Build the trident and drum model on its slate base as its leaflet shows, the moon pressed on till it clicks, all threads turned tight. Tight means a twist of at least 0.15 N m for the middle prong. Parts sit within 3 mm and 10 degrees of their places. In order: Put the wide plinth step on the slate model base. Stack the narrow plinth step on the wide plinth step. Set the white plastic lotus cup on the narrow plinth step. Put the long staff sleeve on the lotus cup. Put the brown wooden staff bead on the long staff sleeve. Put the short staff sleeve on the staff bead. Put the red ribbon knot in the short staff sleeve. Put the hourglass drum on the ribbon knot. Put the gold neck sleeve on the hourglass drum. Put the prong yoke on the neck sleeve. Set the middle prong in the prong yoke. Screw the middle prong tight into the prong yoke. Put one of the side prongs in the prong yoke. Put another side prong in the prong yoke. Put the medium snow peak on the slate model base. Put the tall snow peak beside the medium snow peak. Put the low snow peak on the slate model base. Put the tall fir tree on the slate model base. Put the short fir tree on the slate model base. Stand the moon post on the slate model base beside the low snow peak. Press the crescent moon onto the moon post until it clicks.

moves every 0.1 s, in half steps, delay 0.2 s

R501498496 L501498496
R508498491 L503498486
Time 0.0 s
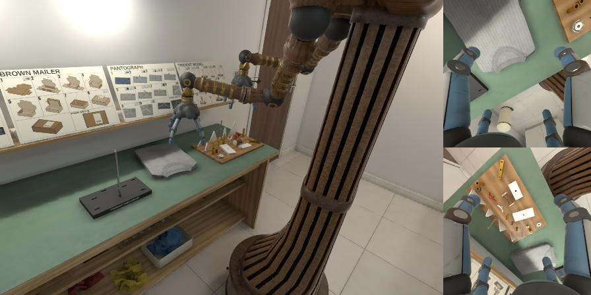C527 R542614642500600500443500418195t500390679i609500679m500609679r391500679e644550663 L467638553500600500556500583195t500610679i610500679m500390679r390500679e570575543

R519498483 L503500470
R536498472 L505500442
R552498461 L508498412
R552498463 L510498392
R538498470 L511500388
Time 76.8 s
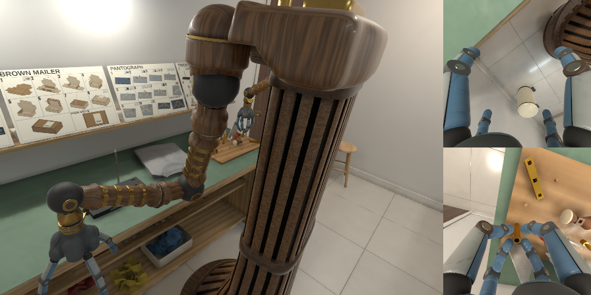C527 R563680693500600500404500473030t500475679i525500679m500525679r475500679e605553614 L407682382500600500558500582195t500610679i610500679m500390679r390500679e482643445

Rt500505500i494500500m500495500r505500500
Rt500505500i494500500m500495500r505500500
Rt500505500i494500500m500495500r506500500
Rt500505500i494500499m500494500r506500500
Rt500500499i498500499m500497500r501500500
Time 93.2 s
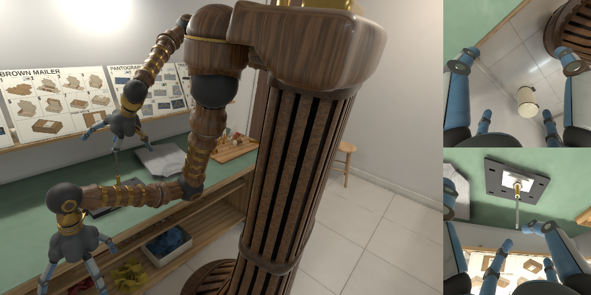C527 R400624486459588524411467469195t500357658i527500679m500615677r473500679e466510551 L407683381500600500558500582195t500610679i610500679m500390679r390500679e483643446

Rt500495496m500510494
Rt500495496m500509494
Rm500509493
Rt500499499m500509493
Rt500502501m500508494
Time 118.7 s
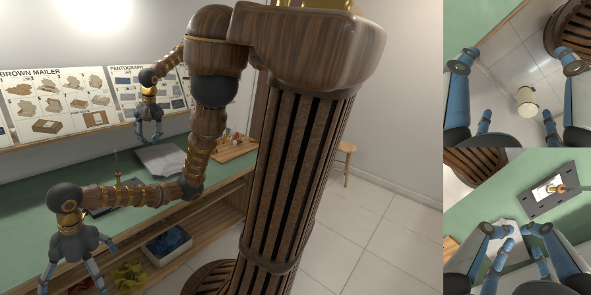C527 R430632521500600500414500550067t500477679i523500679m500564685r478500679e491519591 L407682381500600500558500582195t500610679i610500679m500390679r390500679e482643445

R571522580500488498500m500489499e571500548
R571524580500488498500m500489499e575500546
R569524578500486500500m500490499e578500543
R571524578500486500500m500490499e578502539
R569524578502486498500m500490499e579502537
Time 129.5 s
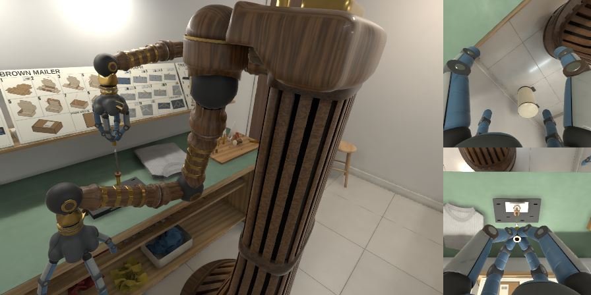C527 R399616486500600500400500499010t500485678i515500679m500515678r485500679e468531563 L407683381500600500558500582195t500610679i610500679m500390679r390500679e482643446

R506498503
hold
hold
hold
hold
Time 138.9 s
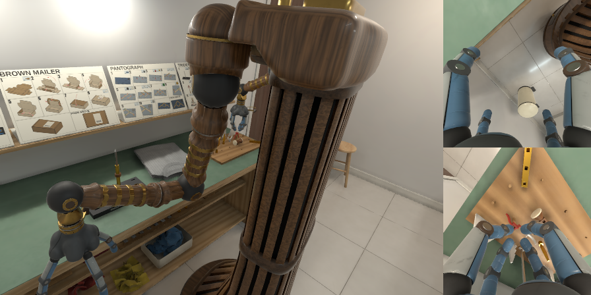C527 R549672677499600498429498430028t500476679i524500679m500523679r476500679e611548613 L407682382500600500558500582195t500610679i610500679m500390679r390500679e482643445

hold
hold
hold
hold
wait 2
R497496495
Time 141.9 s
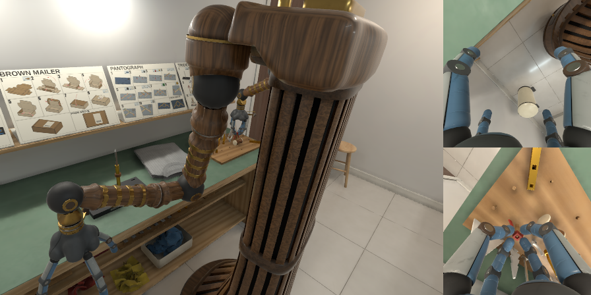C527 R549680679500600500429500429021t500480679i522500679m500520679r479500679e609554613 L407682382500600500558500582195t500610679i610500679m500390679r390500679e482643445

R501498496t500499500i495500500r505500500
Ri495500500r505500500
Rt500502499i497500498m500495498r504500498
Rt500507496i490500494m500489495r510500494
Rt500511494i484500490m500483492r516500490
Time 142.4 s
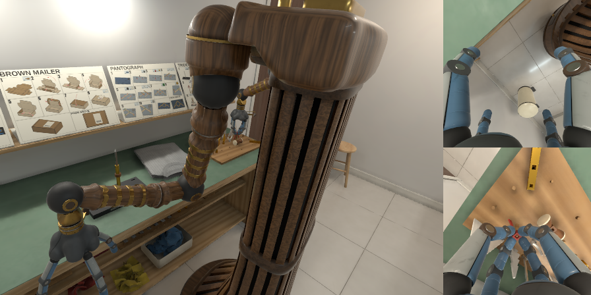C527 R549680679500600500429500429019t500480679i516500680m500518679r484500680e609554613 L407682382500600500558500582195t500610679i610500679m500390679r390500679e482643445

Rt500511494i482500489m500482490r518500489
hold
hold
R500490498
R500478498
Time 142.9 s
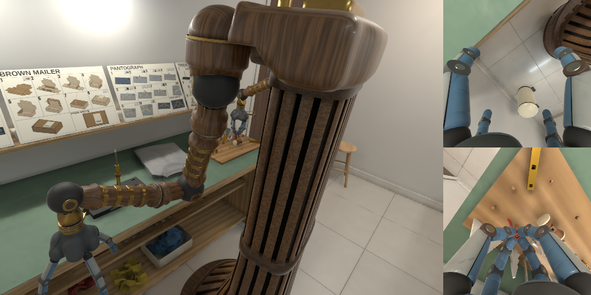C527 R549680679500600500429500429014t500483678i515500679m500516678r485500679e609554613 L407682382500600500558500582195t500610679i610500679m500390679r390500679e482643445

R500458498e504472503
R499440494e510458500
R488426479e512450500
R473422460e510446500
R456428441e506444499
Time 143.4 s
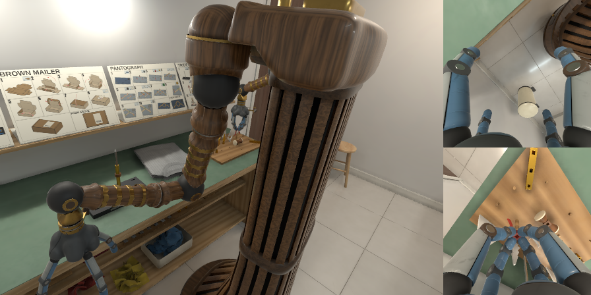C527 R549672679500600501429500429013t500483678i515500679m500516678r485500679e612548612 L407682382500600500558500582195t500610679i610500679m500390679r390500679e482643445

R442436426e500450500 Le501490504
R434450415e493460503
R431458410e485466505 Le500508500
R429462410e478472508
R430466408e474474509
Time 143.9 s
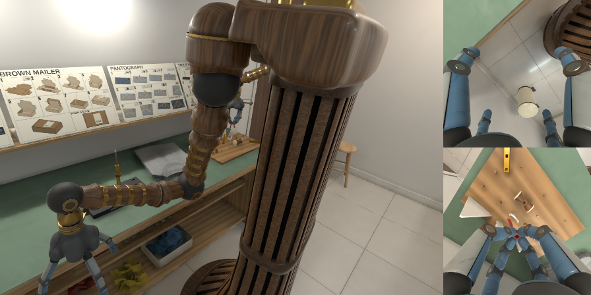C527 R535653660500600501429501429013t500483678i515500679m500515678r485500679e614533612 L407682382500600500558500582195t500610679i610500679m500390679r390500679e482642446

R428466407e463474513
R428470407e459480515
R430470408e459486515
R430472406e452488516
R428472405e446486516
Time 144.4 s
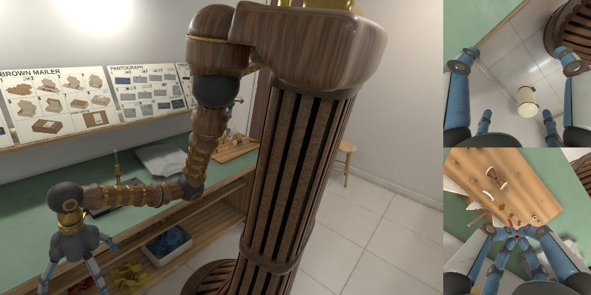C527 R516645635500600501429501429013t500483678i515500679m500515678r485500679e606525614 L407682382500600500558500582195t500610679i610500679m500390679r390500679e482643445

R428472407i483501490m500483490e438492517
R428472407e436492517
R430472408e430494516
R430472408e422498514
R430474406e416500513
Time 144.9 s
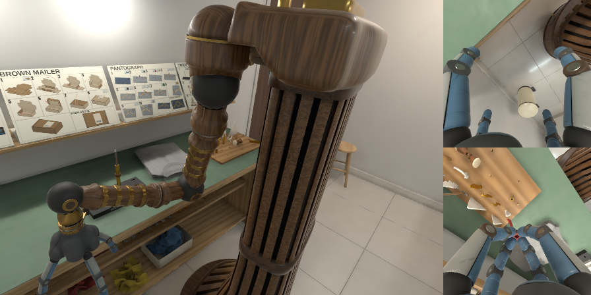C527 R496638610500600501429501429013t500483678i515500679m500515678r485499679e591521618 L407682382500600500558500582195t500610679i610500679m500390679r390500679e482643445

R428474405e411500510
R428474407e406498505
R430474408e402500500
R428472405t500509496m500482489r517501490e403504498
R430474406e399502494
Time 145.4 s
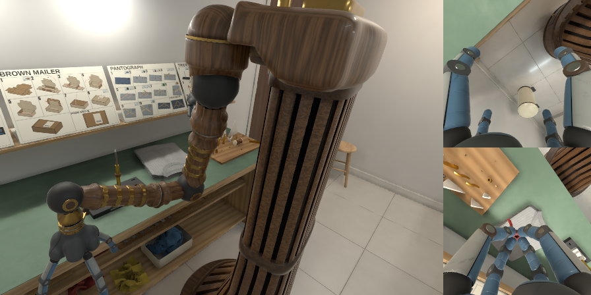C527 R477631585500600501429501429013t500483678i515500679m500515678r485499679e568519621 L407682382500600500558500582195t500610679i610500679m500390679r390500679e482643446

R430476408e397500487
R430476408e396502481
R430474408e395504474
R430474408e396502469
R430474406e397500463
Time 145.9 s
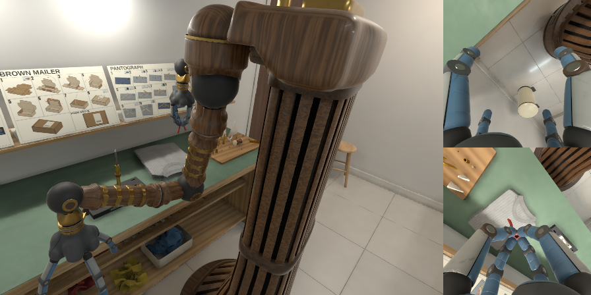C527 R459625563500600501429501429013t500483678i515500679m500515678r485499679e540519618 L407682382500600500558500582195t500610679i610500679m500390679r390500679e483643446

R430476408e398502457
R430476408e401502451
R430476408e404504446
R430478408e409506443
R430478408e412504437
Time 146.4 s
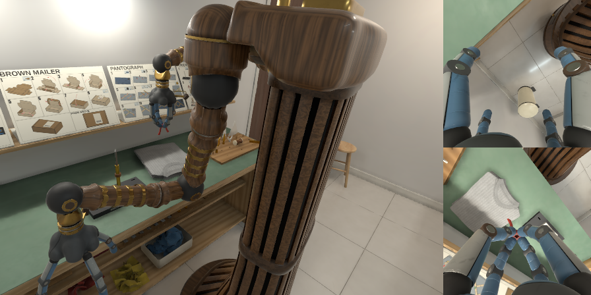C527 R437618535500600501429501429013t500483678i515499679m500515678r485499679e512518606 L407682381500600500558500582195t500610679i610500679m500390679r390500679e483643446

R432480408e415504431
R432482408e420508428
R430486408e423508423
R431492410e427512419
R435498413500498502500e434516419
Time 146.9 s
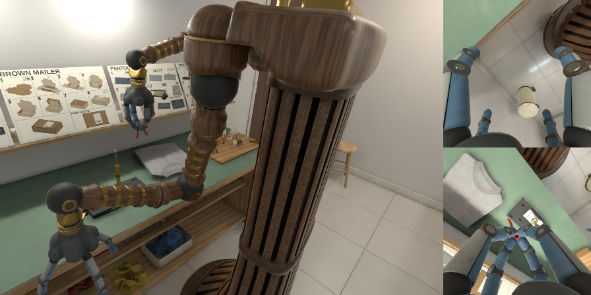C527 R418613510501600500429501429013t500483678i515499679m500515678r485499679e487519587 L407682381500600500558500582195t500610679i610500679m500390679r390500679e483643446

R443510422e444524427
R453520436e455530437
R467526459e470528456
R482524476t500509495i484501490m500481488e483518472
R496516491
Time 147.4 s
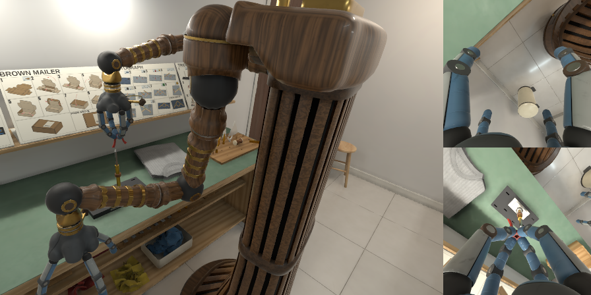C527 R401615488501600501430501429013t500483678i515499679m500515678r485499679e470524566 L407683381500600500558500582195t500610679i610500679m500390679r390500679e483643446

R500508498
hold
hold
hold
hold
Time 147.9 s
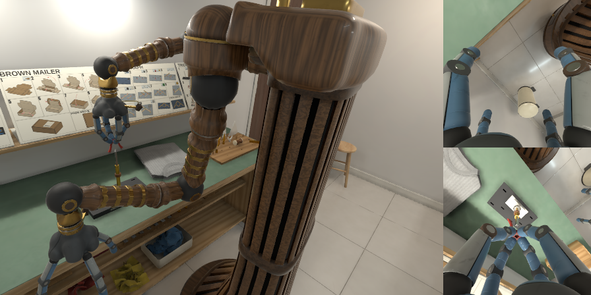C527 R399619486500600500430501429013t500483678i515499679m500515678r485499679e468526562 L407682381500600500558500582195t500610679i610500679m500390679r390500679e483643446

hold
R506498503
R508498503
R506498503
hold
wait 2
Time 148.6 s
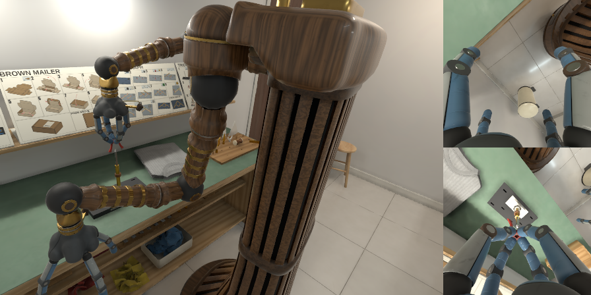C527 R400619486500600500430500429013t500483678i515499679m500515678r485499679e468526562 L407682381500600500558500582195t500610679i610500679m500390679r390500679e483643446

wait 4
R504500501
R504506501498500502500i485502491m500480487r516502490
R502516500497502504500
R502526500497502506500
R504532499497502506500
R504532499
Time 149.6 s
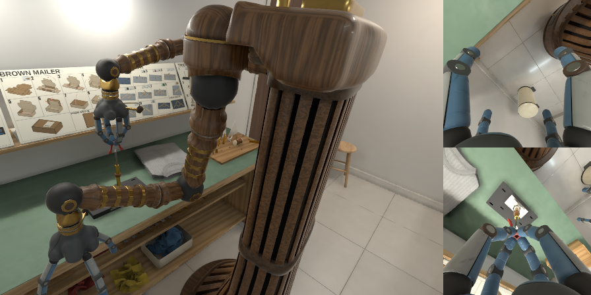C527 R399621486498600499429498429013t500483678i515500679m500515678r485500679e468528563 L407682381500600500558500582195t500610679i610500679m500390679r390500679e483643446

R504528501498500502500e498518500
R502530500e498514498
R502536500
R504550499
R504560501
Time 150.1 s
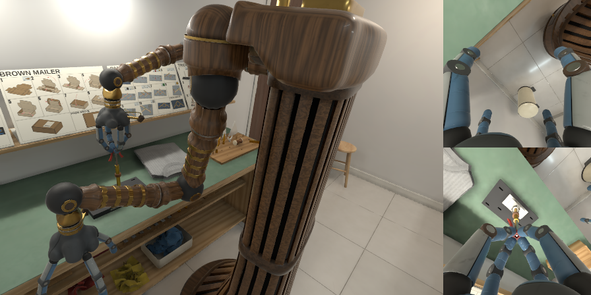C527 R399631486497600497429496430013t500483678i515500679m500515678r485500679e468532564 L407683381500600500558500582195t500610679i610500679m500390679r390500679e483643446

R504560501500504502500e497536493
R504548501500506502500e496526491 Le500494500
R504528501500506502500
R504516501500506500500
R502502500500504500500
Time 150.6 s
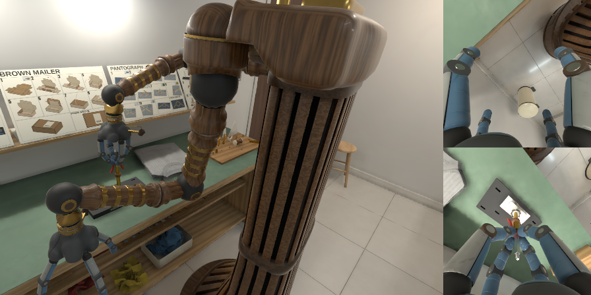C527 R400645486496600497427495432012t500483678i515500679m500515677r485500679e468541562 L407683381500600500558500582195t500610679i610500679m500390679r390500679e483642446

hold
hold
hold
hold
hold
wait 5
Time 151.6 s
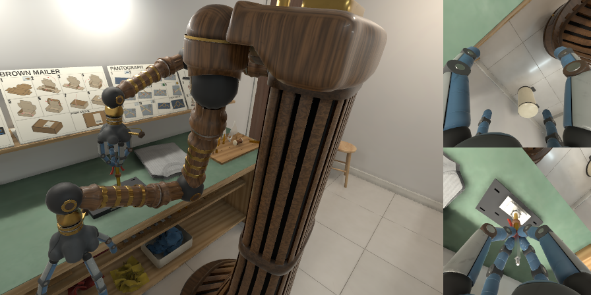C527 R399646486496600497426496433012t500483678i515500679m500514677r485500679e467542562 L407683381500600500558500582195t500610679i610500679m500390679r390500679e483643446

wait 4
Rt500506497i490500494m500488493r510501494
Rt500501500i498500499m500497499r502500499
Rt500499500i501500500m500501500r499500500
Rt500499500i501500500m500502500r499500500
Rt500498500i502500500m500502500r498500500
Rt500497500i502500500m500502500r498500500
Rt500495500i506500500m500505501r493500500
Rt500494500m500506501
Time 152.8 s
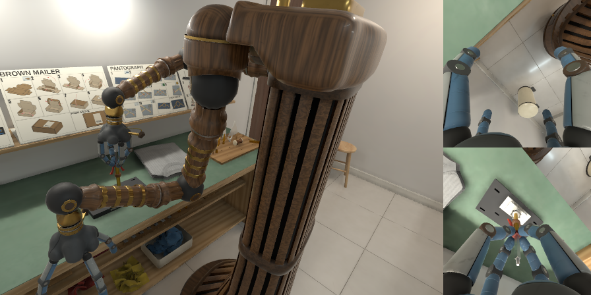C527 R399646486496600497426496433016t500481678i518499679m500516677r483499679e467542562 L407683381500600500558500582195t500610679i610500679m500390679r390500679e483643446

hold
Rt500500501i502501500
hold
Rm500501500
hold
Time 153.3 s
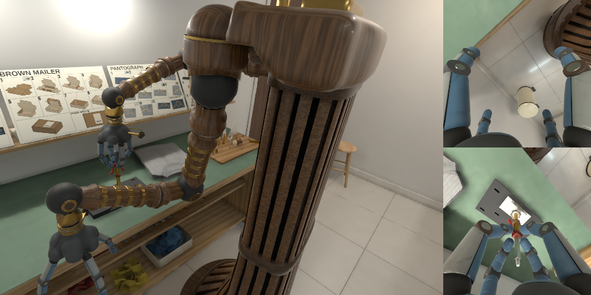C527 R399646486496600497426496433028t500475679i523500679m500523678r476499679e467542562 L407682381500600500558500582195t500610679i610500679m500390679r390500679e483643446

hold
R504490501
R504478501
R502456500
R502438500e499466504
R504428501e500460502
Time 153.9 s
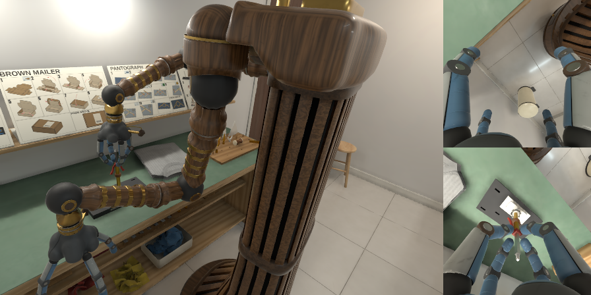C527 R399643486496600497426495433028t500476679i523500679m500523678r476499679e468541563 L407683381500600500558500582195t500610679i610500679m500390679r390500679e483643446

R504430499e502462502 Le498500500
R504448499
R504468501
R502482502
hold
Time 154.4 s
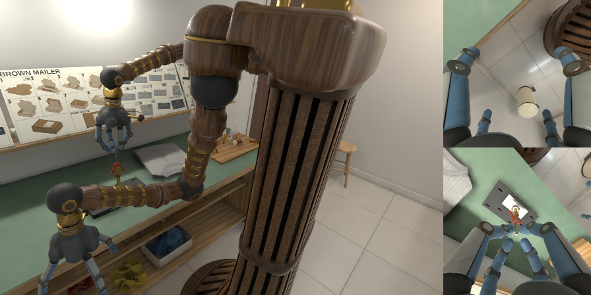C527 R400627486496600497426495433028t500476679i524500679m500523678r476499679e469532564 L407682381500600500558500582195t500610679i610500679m500390679r390500679e482643446

hold
Rt500491499i501500500m500506500r499501500
Rt500492498
Rt500492498m500506500
Rt500488500m500506499
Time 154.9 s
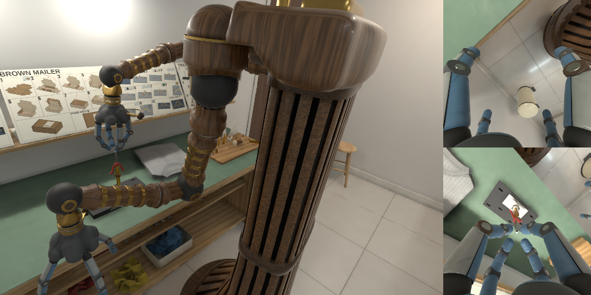C527 R400626486496600497426495433035t500472679i524500679m500526678r476500679e469531565 L407683381500600500558500582195t500610679i610500679m500390679r390500679e482643446

Rt500486501m500506499
Rt500485501m500506499
Rt500489501m500508500
Rm500509501
Rm500510501
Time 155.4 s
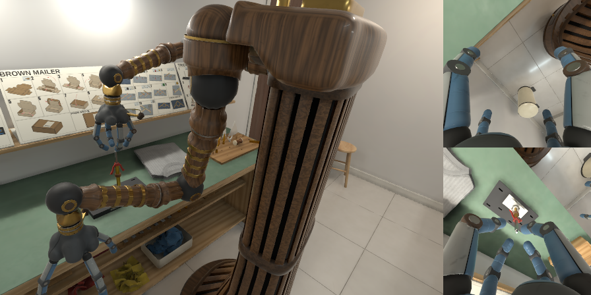C527 R400626486496600497426495433060t500454678i524500679m500534677r475500679e469531565 L407683381500600500558500582195t500610679i610500679m500390679r390500679e482643446

Rm500510501
Rm500510501
hold
R504498503
R512498512m500502500
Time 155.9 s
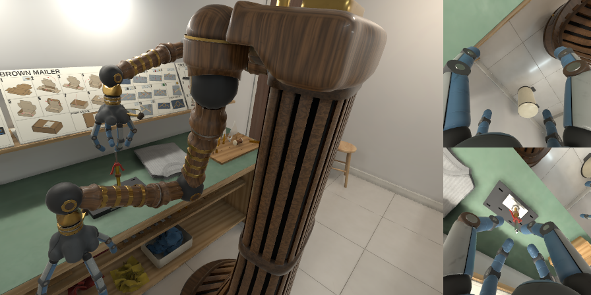C527 R400626486496600497426495433081t500448679i524500679m500549679r475500679e469531565 L407683381500600500558500582195t500610679i610500679m500390679r390500679e482643446

R524498527
R538498548e530490546
R551498564
R561498576
R564500581e558490572
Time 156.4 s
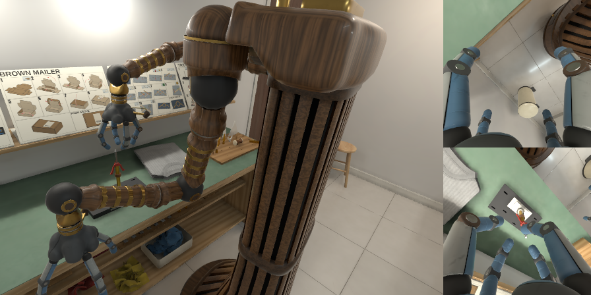C527 R404626492496600497426495433084t500448679i524500679m500552679r475500679e473529571 L407683381500600500558500582195t500610679i610500679m500390679r390500679e482643446

R568504582e561488568
R572506582e569492570
R572510582e571498566
R572512582e576496563
R575514581e579496559
